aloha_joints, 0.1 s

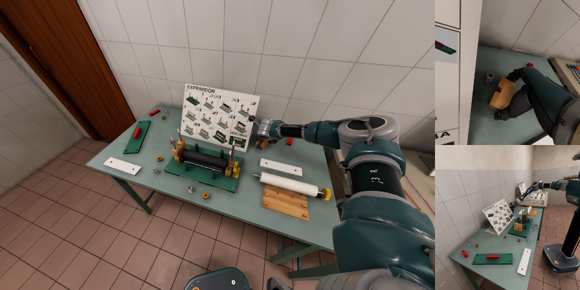R joints 89 48 -123 73 53 -54 115, 658 -398 23, 17 7 -98, 47 -88 2, 85, tips 15 -4 125, 23 96 126, 6 97 125, -10 40 66, -21 39 59. Torso joints 692. Base. Head -11 46. Camera 133 -21 614, 68 -14 -72, -20 -98 0
[1.557, 0.839, -2.142, 1.272, 0.917, -0.951, 2.008, 0.89, 0.015, -0.004, 0.125, 0.023, 0.096, 0.126, 0.006, 0.097, 0.125, -0.010, 0.040, 0.066, -0.021, 0.039, 0.059, 0.692, 0.000, 0.000, 0.000, -0.199, 0.800]

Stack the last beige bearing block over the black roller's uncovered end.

[1.556, 0.838, -2.141, 1.271, 0.917, -0.950, 2.008, 0.79, 0.015, 0.000, 0.125, 0.023, 0.091, 0.126, 0.006, 0.090, 0.125, -0.010, 0.040, 0.066, -0.021, 0.039, 0.060, 0.692, 0.000, 0.000, 0.000, -0.200, 0.800]
